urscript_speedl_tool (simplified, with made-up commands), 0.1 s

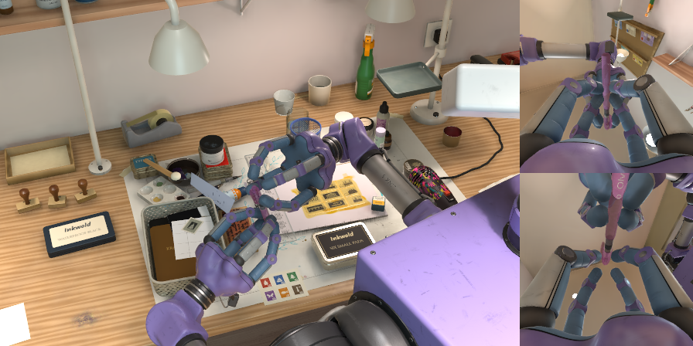R -9 882 985, -70 -14 -70, 59 -66 -47, 31, tips 0 -26 179, 25 0 179, 0 25 179, -25 0 179. L -3 981 987, 65 -29 70, -34 70 62, 15, tips 0 19 176, 16 -3 176, 2 -16 177, -17 2 177. Camera 1946, -1 65 76, 100 1 0

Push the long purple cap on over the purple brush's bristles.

right: speedl(in_tool([0.019, -0.014, 0.004, 0.31, 0.36, 0.15]), a=5)
right: rq_move(215)
right: set_thumb([0.000, 0.000, 0.000])
right: set_index([0.000, 0.000, 0.000])
right: set_middle([0.000, 0.000, 0.000])
right: set_ring([0.000, 0.000, 0.000])
left: speedl(in_tool([0.000, 0.000, 0.000, 0.00, 0.00, 0.00]), a=5)
left: rq_move(255)
left: set_thumb([0.000, 0.000, 0.000])
left: set_index([0.000, 0.000, 0.000])
left: set_middle([0.000, 0.000, 0.000])
left: set_ring([0.000, 0.000, 0.000])
